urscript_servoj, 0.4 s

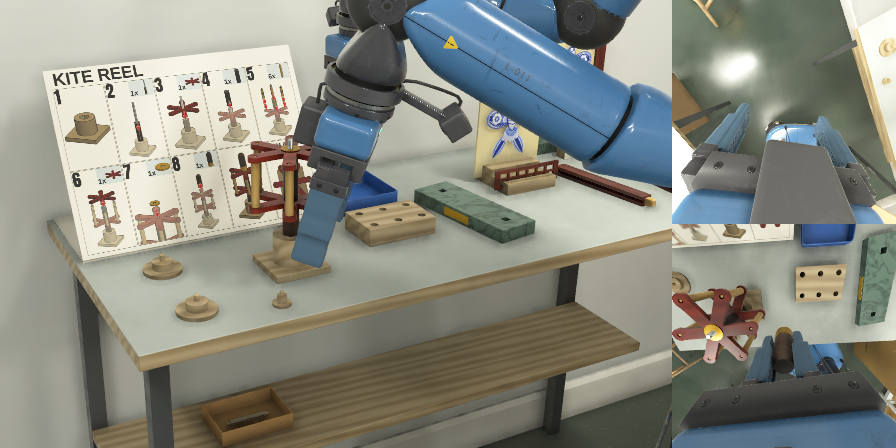R joints 23 22 81 0 -103 -150, 529 -408 228, 0 0 -100, -80 -60 0, 26. L joints -5 15 104 1 -104 -3, 561 171 300, 26 -4 -97, -14 -99 0, 94. Torso joints 832. Base. Camera 525 1033 675, 2 -92 -40, -100 -3 1
servoj([0.4039, 0.3876, 1.4160, -0.0024, -1.8056, -2.6238]) # right
rq_move(184) # right
servoj([-0.0833, 0.2587, 1.8147, 0.0196, -1.8097, -0.0514]) # left
rq_move(0) # left
set_torso([0.832])
set_base([0.000, 0.000, 0.0000])

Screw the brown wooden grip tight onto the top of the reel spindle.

servoj([0.2899, 0.5852, 1.1873, 0.0006, -1.7705, -2.6982]) # right
rq_move(200) # right
servoj([-0.0829, 0.2581, 1.8159, 0.0202, -1.8102, -0.0517]) # left
set_base([0.000, 0.000, 0.0001])
